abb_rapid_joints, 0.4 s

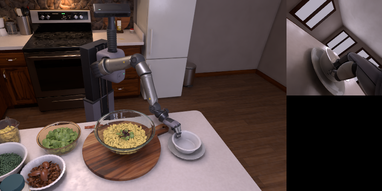R joints 117 -13 -22 86 0 31 27, 685 -225 40, 49 -10 -87, 85 -16 50, 0, tips 13 32 104, 18 42 106, 2 41 105, -10 42 101. Torso joints 791. Camera 946 -1073 827, -43 73 -53, 85 53 4
MoveAbsJ [117.1,-12.8,-22.1,85.9,0.4,30.6,26.7], vmax, fine, tool0;
g_MoveTo 0.0;
Set_thumb [13.1,32.3,103.7];
Set_index [18.0,42.3,105.6];
Set_middle [2.2,40.6,105.0];
Set_ring [-10.2,41.7,100.8];
Set_torso [790.5];

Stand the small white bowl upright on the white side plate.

MoveAbsJ [117.0,-12.7,-22.1,85.9,0.4,30.7,26.8], vmax, fine, tool0;
g_MoveTo 5.0;
Set_thumb [13.0,27.4,103.4];
Set_index [17.9,46.9,105.9];
Set_middle [1.0,45.3,104.7];
Set_ring [-10.5,46.3,101.0];
